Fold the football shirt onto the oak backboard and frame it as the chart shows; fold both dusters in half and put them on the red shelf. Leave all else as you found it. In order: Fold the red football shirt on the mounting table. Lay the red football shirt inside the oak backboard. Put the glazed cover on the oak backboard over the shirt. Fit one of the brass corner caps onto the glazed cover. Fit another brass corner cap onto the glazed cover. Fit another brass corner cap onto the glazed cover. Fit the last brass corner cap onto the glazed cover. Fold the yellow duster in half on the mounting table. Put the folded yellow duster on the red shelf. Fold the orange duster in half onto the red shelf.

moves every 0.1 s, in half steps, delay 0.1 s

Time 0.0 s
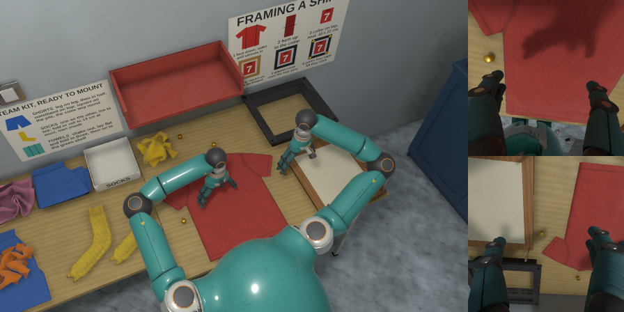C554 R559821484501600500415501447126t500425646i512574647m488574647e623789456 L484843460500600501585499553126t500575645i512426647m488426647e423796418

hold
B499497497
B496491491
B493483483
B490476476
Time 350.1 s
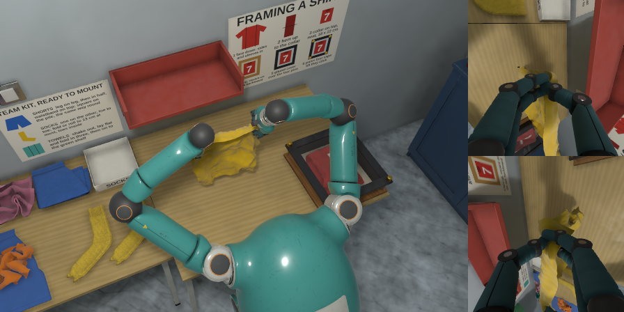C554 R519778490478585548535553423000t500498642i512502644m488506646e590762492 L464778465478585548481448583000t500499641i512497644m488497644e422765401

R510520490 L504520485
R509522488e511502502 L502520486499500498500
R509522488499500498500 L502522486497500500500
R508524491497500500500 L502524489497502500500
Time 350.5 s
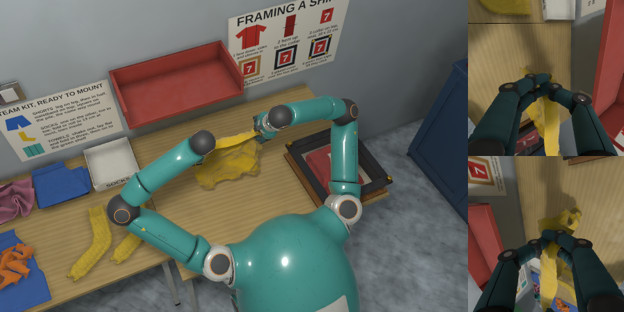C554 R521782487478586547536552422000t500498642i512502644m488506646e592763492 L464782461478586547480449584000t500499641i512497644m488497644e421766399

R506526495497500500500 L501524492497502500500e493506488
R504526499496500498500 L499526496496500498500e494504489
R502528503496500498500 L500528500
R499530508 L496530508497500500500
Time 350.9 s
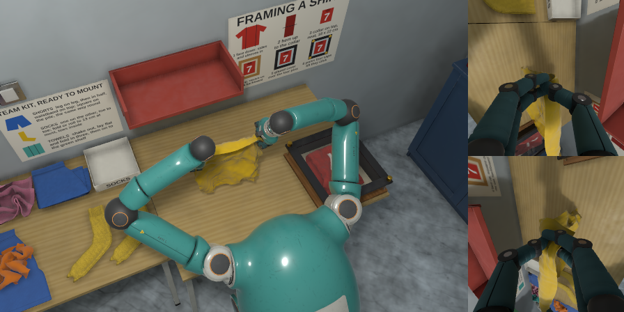C554 R523788486479587545536550421000t500498642i512502644m488506646e594765494 L465787460479587545481451585000t500499641i512497644m488497644e419767397

R496532515497500500500 L492532513496500498500
R492534523496500498500 L487534520
R486534528496500498500 L486534528496500498500
R482536533496500498500 L482536533
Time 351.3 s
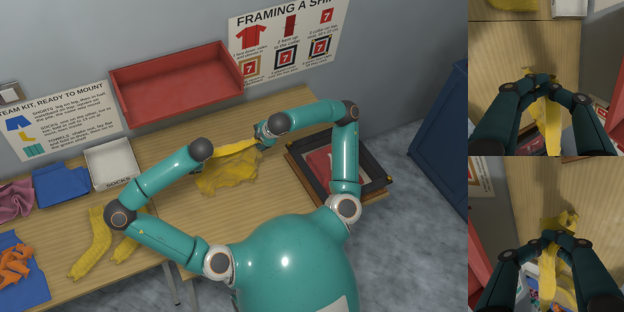C554 R522795489480588543536548420000t500498642i512502644m488506646e595769496 L463794462480588543480453586000t500499641i512497644m488497644e418770398

R482536539496500498500 L481538537496500498500
R480536540497500500500 L480536540
R480536540497500500500e500520510 L481536542497500500500
R482536539496500498500 L482536539496502498500
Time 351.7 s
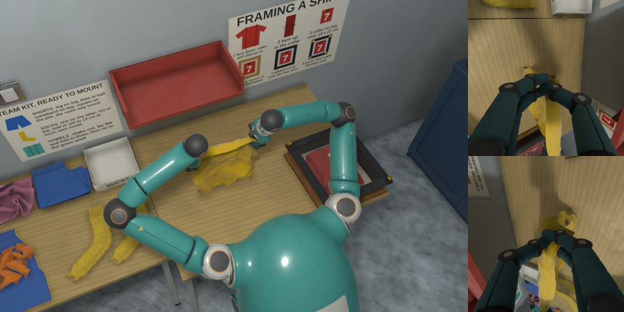C554 R518803497481589541537545419000t500498642i512502644m488506646e594775499 L459802470481589541479456587000t500499641i512497644m488497644e417774401

R483534538 L483536538
R482534536497500500500 L482536536499500498500
R482532536 L482534536
R482534536497500500500 L482532536497500500500e500510513
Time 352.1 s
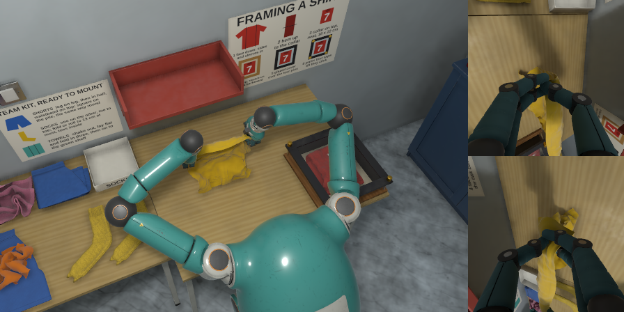C554 R514811506482590539537543418000t500498642i512502644m488506646e593779502 L455811479483591539479458588000t500499641i512497644m488497644e416778405

R482532536 L485532536e502508516
R484528535497500500500 L485530534499500498500e502510516
R485528534 L484528532499500498500
R484526532 L484526532497500500500
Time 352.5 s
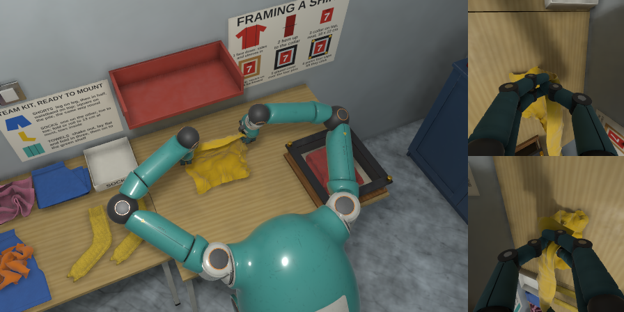C554 R511818514483591537537541417000t500498642i512502644m488506646e591784503 L452818487483591537479460589000t500499641i512497644m488497644e416781408

R486524531500500500500 L487524532
R487522530497500500500 L487522530499500498500
R486520528 L488520527
R486518525 L489518526
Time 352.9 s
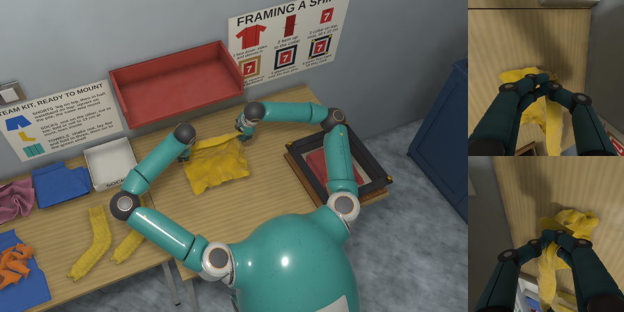C554 R508824521484592536538539416000t500498642i512502644m488506646e589788504 L448823494484592536479462590000t500499641i512497644m488497644e417783412

R488516524 L491518524500500500500
R488514521499500498500 L490516523
R490514520 L490514520499500498500
R492514519 L492512519
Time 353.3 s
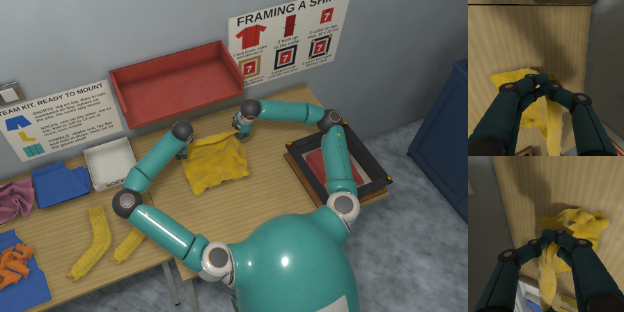C554 R505827525484592535538539416000t500498642i512502644m488506646e586790505 L446826498484592535479462590000t500499641i512497644m488497644e418786416

R490512517 L493512518
R490510517498500501500e494500499 L493510518498500501500
R492508516 L492510516
R497504510 L496506511
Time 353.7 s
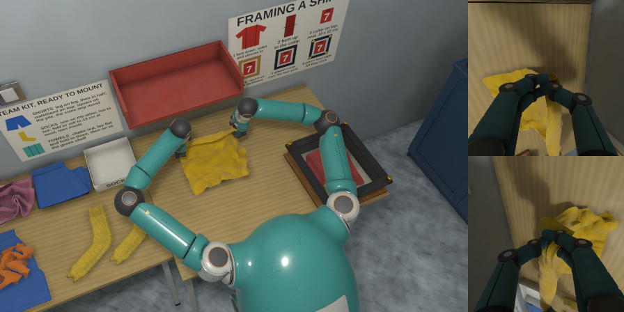C554 R503830530484593534538537415000t500498642i512502644m488506646e584791505 L444829503484593534478463590000t500499641i512497644m488497644e419787418

R500502503
hold
hold
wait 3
R504500495499500498500 L502500493499500498500
